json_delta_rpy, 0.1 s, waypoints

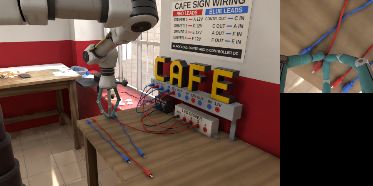R 465 39 21, 0 0 -100, -99 -13 0, 0, tips 0 -11 199, 1 1 199, -6 3 198. Base. Camera 54 -809 433, 54 78 -30, 82 -57 0

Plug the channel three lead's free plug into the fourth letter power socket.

{"arm": {"position": {"x": 14.4, "y": -37.7, "z": 47.7}, "rotation": {"roll": 0.0, "pitch": -0.1, "yaw": 0.1}, "grip": 0.03, "thumb": {"thumb_x": 0.0, "thumb_y": 12.2, "thumb_z": -4.1}, "index": {"index_x": -17.5, "index_y": -10.0, "index_z": -8.6}, "middle": {"middle_x": 13.8, "middle_y": -7.7, "middle_z": -5.9}}, "base": {"forward": 0.2, "left": -0.2, "turn_left": 0.0}}
